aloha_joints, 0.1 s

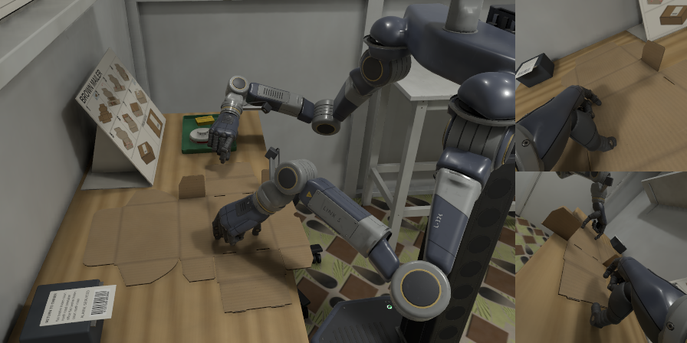R joints 61 43 -50 77 90 -87 -78, 506 -254 23, 23 32 -92, 25 89 37, 36, tips 15 12 112, 15 81 113, 6 44 74, -10 40 66, -21 39 60. L joints 41 52 -81 104 33 -71 60, 512 63 17, 0 -30 -95, -100 0 0, 49, tips 16 -3 124, 16 -89 125, 6 -44 73, -10 -41 65, -21 -40 58. Torso joints 553. Base. Camera 595 849 678, -14 -84 -53, -99 16 0
[0.723, 0.910, -1.405, 1.807, 0.572, -1.242, 1.050, 0.51, 0.016, -0.003, 0.124, 0.016, -0.089, 0.125, 0.006, -0.044, 0.073, -0.010, -0.041, 0.065, -0.021, -0.040, 0.058, 1.057, 0.753, -0.869, 1.348, 1.571, -1.525, -1.368, 0.37, 0.015, 0.012, 0.112, 0.015, 0.081, 0.113, 0.006, 0.044, 0.074, -0.010, 0.040, 0.066, -0.021, 0.039, 0.060, 0.553, 0.000, 0.000, 0.000]

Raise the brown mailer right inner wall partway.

[0.721, 0.894, -1.423, 1.791, 0.556, -1.231, 1.053, 0.50, 0.015, -0.004, 0.124, 0.015, -0.090, 0.125, 0.006, -0.044, 0.073, -0.010, -0.041, 0.064, -0.021, -0.040, 0.058, 1.046, 0.729, -0.877, 1.347, 1.551, -1.503, -1.378, 0.37, 0.015, 0.012, 0.112, 0.015, 0.082, 0.112, 0.006, 0.044, 0.074, -0.010, 0.040, 0.066, -0.020, 0.039, 0.060, 0.553, 0.000, 0.000, 0.000]
